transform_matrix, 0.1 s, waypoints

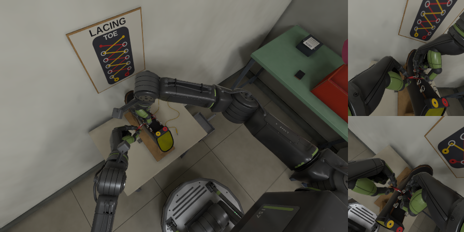R 545 31 189, -44 -6 -89, 89 12 -45, 5, tips 18 32 107, 18 62 108, 6 43 74, -10 40 66, -21 39 59. L 536 75 180, 10 -81 -58, -98 -19 11, 0, tips 15 -39 124, 16 -56 125, 6 -44 68, -10 -41 60, -22 -40 54. Base. Camera 314 154 800, 27 -34 -90, -62 -78 11
right matrix: -0.137 0.886 -0.443 0.545 0.991 0.124 -0.058 0.031 0.004 -0.446 -0.895 0.189; gripper: 0.005; thumb: 0.018 0.032 0.107; index: 0.018 0.062 0.108; middle: 0.006 0.043 0.074; ring: -0.010 0.040 0.066; little: -0.021 0.039 0.059
left matrix: 0.200 -0.975 0.097 0.536 -0.554 -0.194 -0.810 0.075 0.808 0.108 -0.579 0.180; gripper: 0.000; thumb: 0.015 -0.039 0.124; index: 0.016 -0.056 0.125; middle: 0.006 -0.044 0.068; ring: -0.010 -0.041 0.060; little: -0.022 -0.040 0.054
base: 0.000 0.000 0.000

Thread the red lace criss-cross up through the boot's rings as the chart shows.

right matrix: -0.045 0.894 -0.447 0.536 0.994 -0.006 -0.112 0.012 -0.103 -0.449 -0.888 0.189; middle: 0.006 0.043 0.073; ring: -0.010 0.040 0.065
left matrix: 0.190 -0.979 0.071 0.528 -0.548 -0.166 -0.820 0.069 0.815 0.117 -0.568 0.172; thumb: 0.016 -0.044 0.123; index: 0.017 -0.050 0.124; ring: -0.010 -0.042 0.060; little: -0.021 -0.040 0.055
